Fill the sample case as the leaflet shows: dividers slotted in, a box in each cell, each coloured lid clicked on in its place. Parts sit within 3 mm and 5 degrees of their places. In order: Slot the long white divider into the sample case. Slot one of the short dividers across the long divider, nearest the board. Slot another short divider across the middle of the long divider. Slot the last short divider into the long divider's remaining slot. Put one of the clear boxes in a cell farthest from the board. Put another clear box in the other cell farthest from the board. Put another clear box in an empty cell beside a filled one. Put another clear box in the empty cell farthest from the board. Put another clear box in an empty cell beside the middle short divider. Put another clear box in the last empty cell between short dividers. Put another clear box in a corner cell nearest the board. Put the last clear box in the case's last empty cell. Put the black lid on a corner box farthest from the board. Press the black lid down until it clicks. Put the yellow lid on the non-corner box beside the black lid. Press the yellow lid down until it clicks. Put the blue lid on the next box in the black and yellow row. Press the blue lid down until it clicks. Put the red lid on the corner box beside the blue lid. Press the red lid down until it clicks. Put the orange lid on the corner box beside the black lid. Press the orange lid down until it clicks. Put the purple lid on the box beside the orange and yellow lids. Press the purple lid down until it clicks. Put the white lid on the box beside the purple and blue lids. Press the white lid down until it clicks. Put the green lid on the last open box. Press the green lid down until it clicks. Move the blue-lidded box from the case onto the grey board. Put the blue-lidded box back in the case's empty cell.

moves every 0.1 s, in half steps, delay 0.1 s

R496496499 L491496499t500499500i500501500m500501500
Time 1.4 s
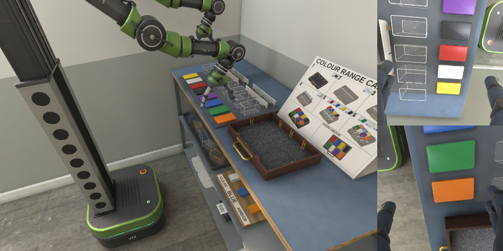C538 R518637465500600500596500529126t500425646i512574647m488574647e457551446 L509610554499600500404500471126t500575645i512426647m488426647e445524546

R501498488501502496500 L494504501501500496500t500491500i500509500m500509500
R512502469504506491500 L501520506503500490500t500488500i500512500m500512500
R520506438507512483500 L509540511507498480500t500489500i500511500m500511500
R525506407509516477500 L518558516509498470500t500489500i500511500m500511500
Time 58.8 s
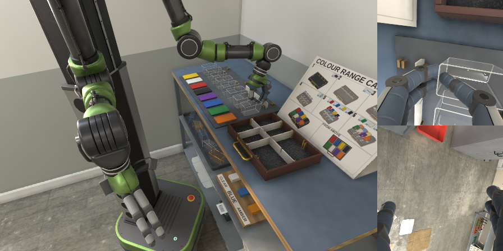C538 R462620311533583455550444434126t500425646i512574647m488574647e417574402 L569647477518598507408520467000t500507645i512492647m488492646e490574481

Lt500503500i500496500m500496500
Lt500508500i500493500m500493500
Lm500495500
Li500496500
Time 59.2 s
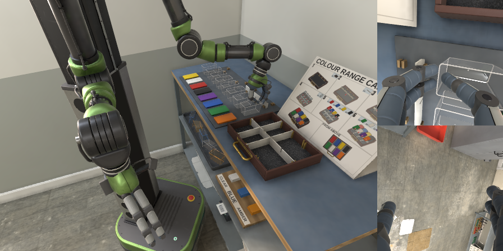C538 R462620311533583455550444434126t500425646i512574647m488574647e417574402 L569647477519598507408520467007t500511645i512488647m488488646e490574481

hold
Lt500501500
L497496500500500497500
L497494500502500494500
L497484500504500488500
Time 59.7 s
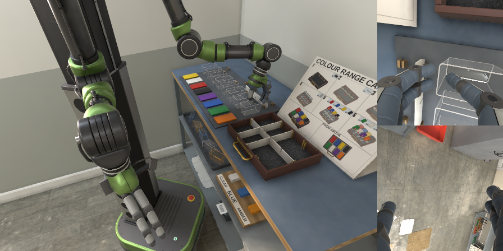C538 R462620311533583455550444434126t500425646i512574647m488574647e417574402 L569647477519598507408520467015t500517645i512484647m488484646e490574481

L496472499506500482500
L500462507508500479500
L508458523508502479500
L520464544505502484500
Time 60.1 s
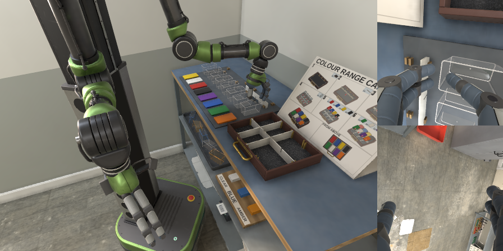C538 R462620311533583455550444434126t500425646i512574647m488574647e417574402 L569644477527596510410529468016t500517645i512484647m488484646e484576481

L532474562503502490500
L535484565501502496500
L529490553500502503500
L519492536498502506500
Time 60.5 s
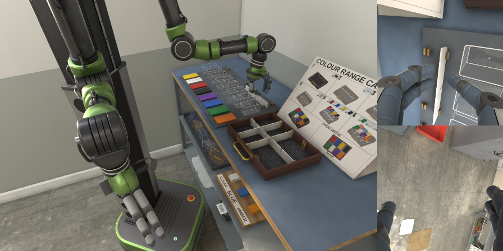C538 R462620311533583455550444434126t500425646i512574647m488574647e417574402 L574639486534593511412536470016t500517645i512484647m488484646e484576482

hold
hold
hold
hold
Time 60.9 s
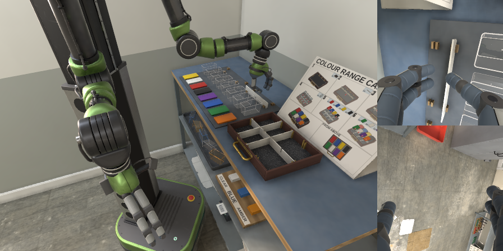C538 R462620311533583455550444434126t500425646i512574647m488574647e417574402 L576638490532594510411533470016t500517645i512484647m488484646e488575484

hold
L498512499
L500528497500500503500
L501544496498500513500
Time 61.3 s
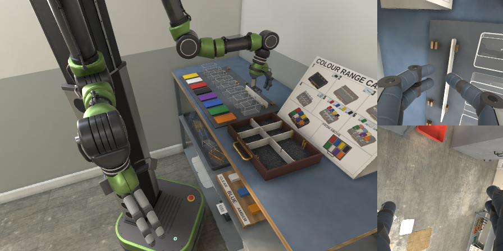C538 R462620311533583455550444434126t500425646i512574647m488574647e417574402 L576638490532594510411533470016t500517645i512484647m488484646e488575484

L504552495494500523500
L505550496490500527500
L503546500490500527500
L502534501492500524500
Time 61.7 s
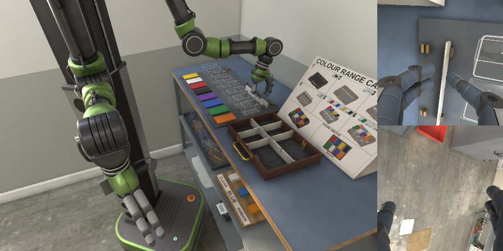C538 R462620311533583455550444434126t500425646i512574647m488574647e417574402 L577647489522597507408523470016t500517645i512484647m488484646e496572484

L499524502494500518500
L497512500
hold
L497500498499500502500
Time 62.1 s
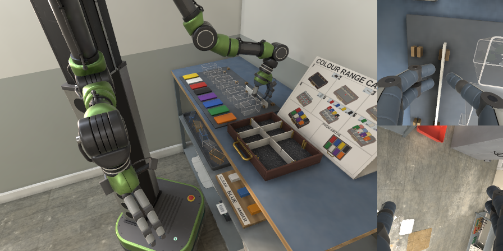C538 R462620312533583455550444434126t500425646i512574647m488574647e417574403 L577652489510599504406511469016t500517645i512484647m488484646e506568486

hold
hold
hold
Lt500495500i500505500m500505500
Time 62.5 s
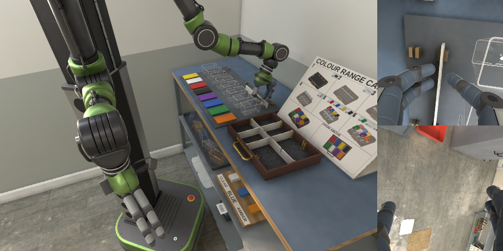C538 R462620311533583455550444434126t500425646i512574647m488574647e417574403 L577652489509600503406510469016t500517645i512484647m488484646e506568486

hold
Li500505500
Lt500495500i500505500m500505500
Lt500495500i500505500m500505500
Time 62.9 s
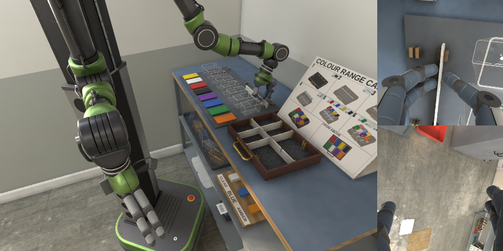C538 R462620311533583455550444434126t500425646i512574647m488574647e417574403 L577652489509600503406510469006t500512645i512489647m488489646e506568486

Lt500495500i500505500m500505500
Lt500497500i500505500m500505500
Lt500495497i500504498m500504498
Lt500489494i500509495m500508496
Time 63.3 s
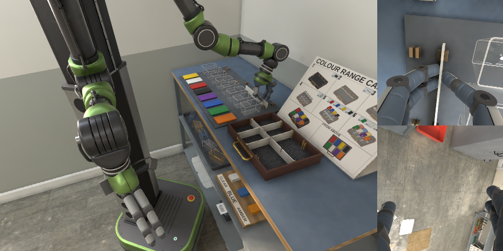C538 R462620311533583455550444434126t500425646i512574647m488574647e417574403 L577652489509600503406510469000t500509646i512492648m488492647e506568486

Lt500484491i500512493m500511494
L499494502501500496500
L497484500503500490500m500511495
L496470499506500482500t500486493i500512495
